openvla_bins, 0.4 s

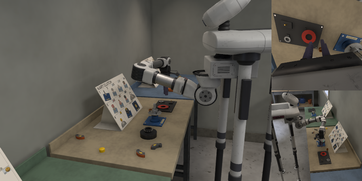R 213 17 1600, 6 96 26, 13 25 -96, 26. Base. Camera 584, -4 -96 -26

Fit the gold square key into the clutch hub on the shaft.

164 137 203 131 183 143 47 128 128 128
